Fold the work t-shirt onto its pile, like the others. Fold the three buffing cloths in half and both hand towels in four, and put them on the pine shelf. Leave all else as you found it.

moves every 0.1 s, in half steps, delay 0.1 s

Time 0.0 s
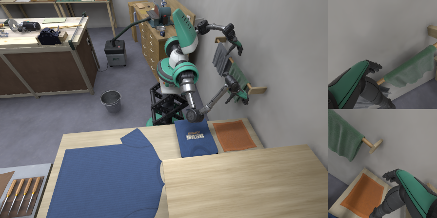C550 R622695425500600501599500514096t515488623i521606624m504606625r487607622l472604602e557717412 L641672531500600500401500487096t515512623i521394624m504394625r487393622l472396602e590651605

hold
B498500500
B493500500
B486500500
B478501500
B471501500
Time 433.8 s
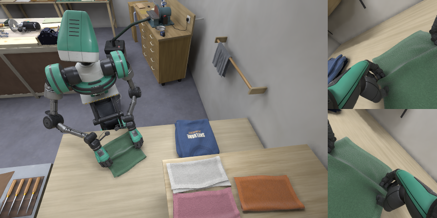C550 R409777357510599504559497419027t516530623i521571625m504573625r488569622l473572610e311733408 L449778386493599492441503580028t516471623i520430625m504426625r487431622l473428610e441745494

Rt499494501i500500501m500499500r500501500l499500500 Lt499505501i501499500r500499500l499500500
Rt499492502m500499501r500503500l500504500 Lt499506501r500496500l500497500
Rt499492502 Lt499506502m500502501
Rt499495502i500498500m500498501r500500499l500500499 Lt499503502i500502501r501500500l500500499
Rt499500501i500497500m500499500r500495500l500495500 Li500502500m500504500r500502500l500501500
Rt500508499i500493499m500497499l500494500 Lt500497500i500502500m500502500r500505500l500504500
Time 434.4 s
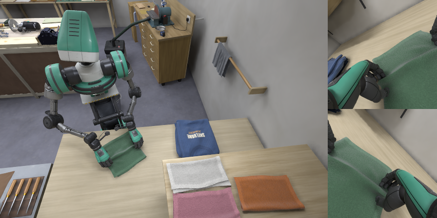C550 R409777357510599503559497419029t516527624i521570626m504572626r488570621l473572609e311733408 L449777386493599492441503580030t515473624i521430626m504427625r488429622l473428609e441745494

Rt500514496i500490497m500495498r500495500 Lt501487497i500507498m500505499r500505500l500505500
R498510501t501514496i500490498m500495499l500497500 Lt501481494i500510497m500506498
Rt501512496i500492498m500496499r500498500 Lt501482494i499510498m500506499
Rt501511496i500493498m500496499r500498500l500498500 Lt501485494i499509498m500505499r500502500l500502500
Rt501516494i499490497m500495499r500498500l500498500 Lt502485494i499510497m500505499r500502500
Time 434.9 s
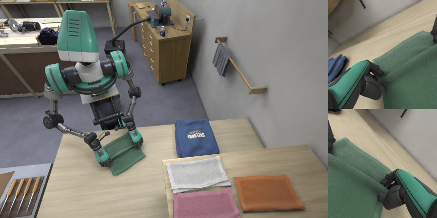C550 R409777357510599504559497419012t516537621i521563624m504566624r488564622l473566609e311733408 L449778386493599492441503580010t516460621i521437624m504433623r488435622l473433609e441745494

R498508501t501517493i499489497 Lt502484494i500511497m500505500r500503500l500502500
R498510501t501518493i499488497m500495499r500498500l500498500 L498508501t502484493m500506499l500502500
Rt502518493 Lt502484493i500512496m500506499r500502500l500503500
Rt502519492i500487496m500495499r500498500l500498500 Lm500506499r500502500
Ri500486496m500494499r500498500l500498500 Li499513496m500506499
Rt502519492r500498500l500498500 L500510500t502483492r500502500l500501500
Rt502520491l500498500 Lm500507498
Ri499485495m501494498r500498500l499498500 Lt502482492i500514496l500501500
R500510500t502521491 Lr500501500
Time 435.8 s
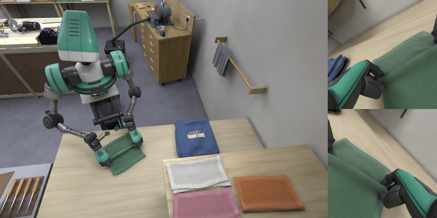C550 R409777357510599503559497419007t516540622i521561625m504562624r488559621l473561609e310733408 L449778386494599491441503581006t516458621i521439625m504436624r488440622l473438609e441745494

Rl500499500 L498508501t502481492m500507499l500501500
Rm500494498l500499500 Lt502481491r500501500l500501500
Ri500485495 L498510501t502480491i499514495m500508498r500501500l500502500
Rr500499500 Li499515495r500501500
Rt502522490i500484495m500493498 Lr500501500
R498510501l500499500
Lm501508498r500501500
Rt502523490r500499500l500499500
R498508501i499484494 L499508503
R498498501m501493497l500499500 L499496503t502479490i500515494l499501500
R500484500i499483494 L499480503503500501500
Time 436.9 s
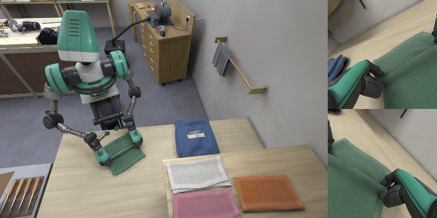C550 R409777357510599504559497419006t517540623i521561625m504561625r488556621l472558609e311733408 L449777386493599492441503580005t516458622i521439625m504437625r488443622l473440609e441745494

R499462498t502523489r500499500 L498458501i499516494m500508497r500501500l500501500
R499444498 L500442500499502498500
R498436497497502499500m500493498 L501434497
R499434496495502496500 L503432493496502498500
R498436494495502496500t502524489l500499500 L503434491495504496500
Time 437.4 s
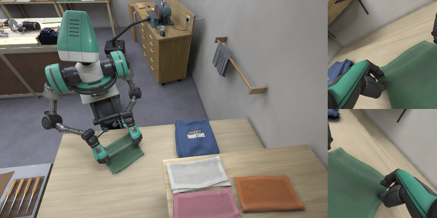C550 R409764357510599502558496419006t517540623i521561626m504561625r488555621l472558609e310731405 L449764386494599491442504581004t516458622i520439625m504439624r488444621l473442609e442745492

R497436492495504496500i499482494m500492497 L504436488495504496500t502479490
R497434492495506496500r500499500 L503438486495504496500
R497436492493506497500i499482493l500499500 L503438486492506496500
R498438489489508495500t502525488i499482493 L505438482489508495500t502479490
R497440488488510493500m501492497r500499500 L505438478488510493500
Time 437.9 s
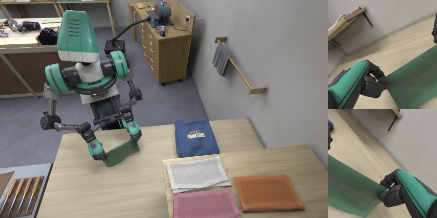C550 R408747354514599496554489417005t517540623i522560626m504560625r488554621l473556609e310728402 L450747382498599485446511583004t516458622i520439625m504439624r488444621l473442609e445743485

R497442488488510493500i498482493e501490487 L504442473488510493500
R496444486488510493500e501488487 L505444471488510493500i500517494
R496446483488510493500 L506446465488510493500
R496448483489510495500 L506450465488510493500l500501500
R496460486491508497500 L506460472489508495500
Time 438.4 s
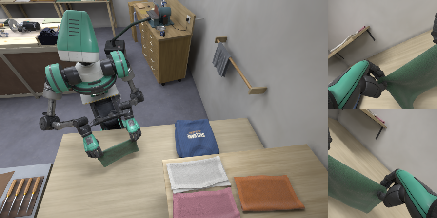C550 R408731350520597484545476414005t516540623i522560626m504560625r488554621l473556609e311726400 L452731373502597475455524586003t517457622i521438626m504439624r488444621l473442609e448740476

R496472491493504497500 L503470479492506498500
R499484496496502498500 L502484489
R499494498
hold
hold
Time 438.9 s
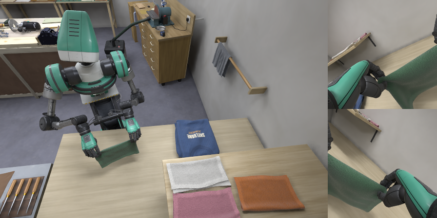C550 R407726348521596479542472413005t516540623i522560626m504560625r488554621l473556609e312725398 L452726369503595470459528587003t517457622i521438626m504439624r488444621l473443609e450738472

hold
hold
hold
hold
hold
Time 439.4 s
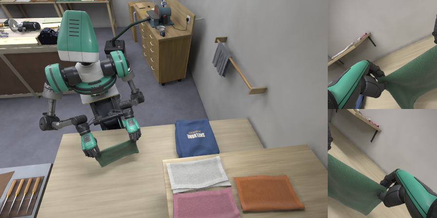C550 R407726348521596479542472414005t516540623i522560626m504560625r488554621l473556609e312725398 L452726369503595470459528587003t517457622i521438626m504439624r488444621l473443609e450738472

hold
R500496500 L500496500499500498500
R500486500e505496508 L500486500e501488502
R500472500e510486515 L501472502e497472502
R499460503497500499500e509472518 L501460502e492460503
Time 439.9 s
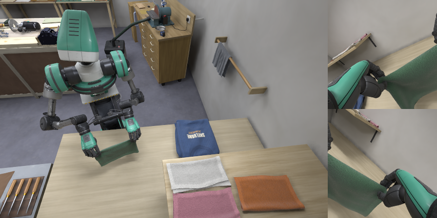C550 R407724347521595479542472414005t516540623i522560626m504560625r488554621l473556609e313725399 L452724369503595470459529586003t517457622i521438626m504439624r488444621l473443609e450738472

R499454503e510466515 L499454503e491456501
R498444501e513464513 L498446501e492454496
R497452499e510464512 L500452500e492454498
R500462500e506462513 L500460500e493456504
R500462500e505460511 L500462500e494456506
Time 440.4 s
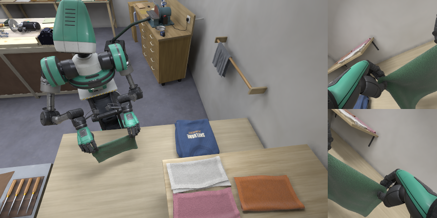C550 R407711348521595478542471414005t516540623i522560626m504560625r488554621l473556609e316716402 L452711369503595470459529586003t517457622i521438626m504439624r488444621l473443609e448726471

R500458500e504460509 L500458500e495456503
R500460500e505462508 L501458502e495458503
R500462500e505464508 L501460502e495458503
R500462500e505464508 L500462500e495458503
R500460500e505462508 L500462500e495458503
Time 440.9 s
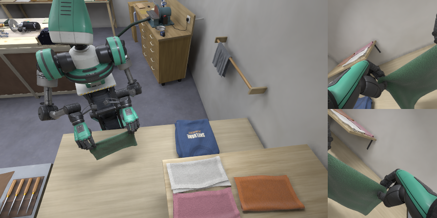C550 R407700348521595478542471414005t516540623i522560626m504560625r488554621l473556609e317705405 L452700369503595470459529587003t517457622i521438626m504439624r488444621l473443609e447714472

R500462500e504464509 L500464500e495458503
R498464501e505464511 L500462500e495460503
R498464501e507464510 L501462502e494460502
R500462500e508464509 L501462502e494460502
R500464500e509466511 L500466500e494462502
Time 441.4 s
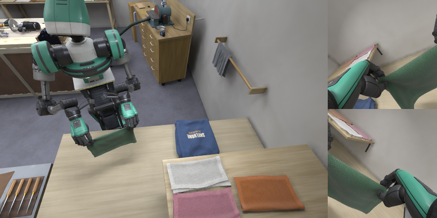C550 R407689348521595478542471414005t516540623i522560626m504560625r488554621l473556609e319696408 L452689369503595470459529587003t517457622i521438626m504439624r488444621l473443609e445703473

R500474500e507472514 L500474500e493466507
R500488500e506486513 L500488500e493480504
Re504498507 L500496500e496494501
R498502501
R498498501500500500500
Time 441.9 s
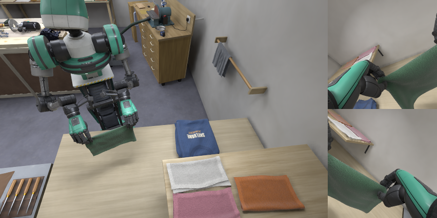C550 R407685348521595478542471414005t516540623i522560626m504560625r488554621l473556609e320690411 L452685369503595470459529587003t517457622i521438626m504439624r488444621l473443609e444696474

R500496500
hold
B500501500
B501505499
Rl500499500 B502510497
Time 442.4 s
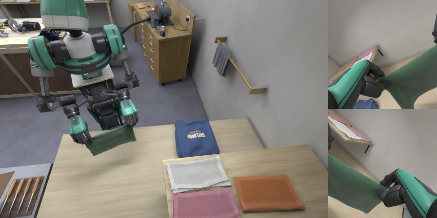C550 R407685348521595478541471414005t516540623i522560626m504560625r488554621l473556609e321690410 L452685369503595470459529587003t517457622i521438626m504439624r488444621l473443609e444696474

B504516496
R506498501 B505522495
B506527493
B507532491
B509537490
